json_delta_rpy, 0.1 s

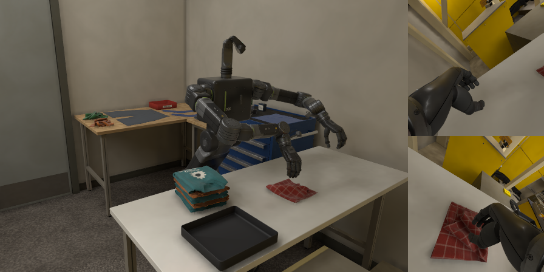R 474 42 884, 0 0 -100, 97 -24 0, 23, tips 15 28 124, 21 65 126, 4 66 125, -13 66 122, -28 68 109. L 509 315 987, 17 1 -99, -99 -1 -17, 39, tips 14 -20 125, 21 -74 125, 4 -74 125, -12 -74 121, -28 -77 109. Base. Camera 1322 -1121 1482, -77 57 -29, 59 81 2

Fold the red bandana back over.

{"right": {"position": {"x": -2.3, "y": -0.2, "z": -2.8}, "rotation": {"roll": -0.1, "pitch": -0.3, "yaw": -3.2}, "grip": 0.22, "thumb": {"thumb_x": -0.1, "thumb_y": 1.1, "thumb_z": 0.0}}}
